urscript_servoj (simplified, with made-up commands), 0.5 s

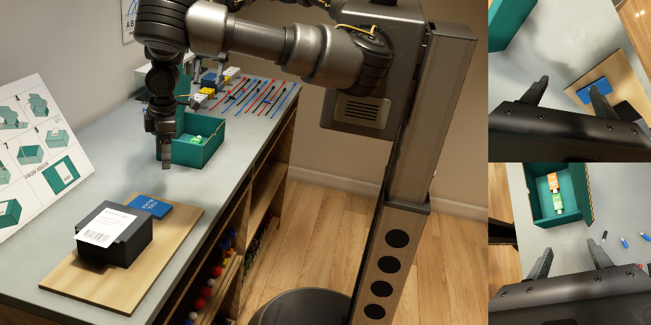R joints 101 42 -110 90 -55 26 53, 571 -237 170, -2 46 -89, 100 3 -1, 66. L joints 104 29 -121 106 -63 5 21, 507 230 111, 0 0 -100, -59 81 0, 78. Torso joints 795. Base. Camera 49 1160 663, 22 -85 -47, -95 -29 8
right: servoj([1.7543, 0.7285, -1.9255, 1.5709, -0.9618, 0.4623, 0.9199])
right: rq_move(103)
left: servoj([1.8146, 0.5006, -2.1180, 1.8526, -1.1036, 0.0899, 0.3699])
left: rq_move(74)
set_torso([0.795])
set_base([0.000, 0.000, 0.0000])

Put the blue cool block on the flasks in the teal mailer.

right: servoj([1.7545, 0.7279, -1.9253, 1.5719, -0.9619, 0.4608, 0.9211])
left: servoj([1.8381, 0.6618, -2.1884, 1.8756, -1.0855, 0.0726, -0.3299])
set_base([0.000, 0.000, 0.0001])
